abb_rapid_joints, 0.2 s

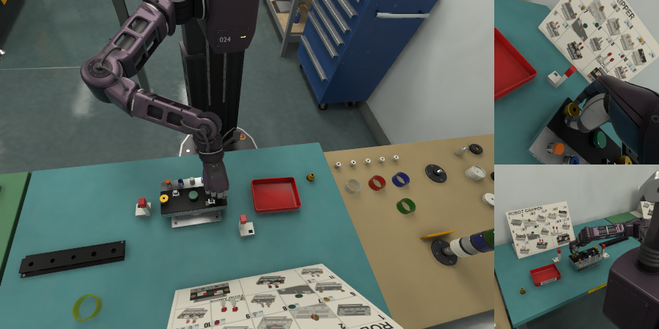R joints 74 51 -89 105 43 -66 70, 549 -187 101, 0 0 -100, 100 -9 0, 11, tips 12 22 104, 13 55 105, 5 37 61, -8 34 55, -18 33 50. Torso joints 692. Base. Camera 831 -291 749, -45 28 -85, 37 92 10
MoveAbsJ [74.2,50.9,-88.9,104.7,42.7,-65.6,70.0], vmax, fine, tool0;
g_MoveTo 10.8;
Set_thumb [12.4,22.5,104.2];
Set_index [12.5,55.0,105.2];
Set_middle [4.9,36.8,61.2];
Set_ring [-8.3,33.9,55.0];
Set_little [-17.8,32.7,49.6];
Set_torso [691.7];
Set_base [0.0,0.0,0.0];

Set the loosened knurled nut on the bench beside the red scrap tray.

MoveAbsJ [74.6,52.2,-89.2,104.6,44.8,-61.6,63.6], vmax, fine, tool0;
g_MoveTo 0.0;
Set_thumb [13.4,38.2,99.4];
Set_index [14.4,41.7,101.2];
Set_middle [4.8,36.7,58.7];
Set_ring [-8.3,33.9,52.5];
Set_little [-16.9,32.7,47.6];
Set_base [0.1,-0.1,0.0];
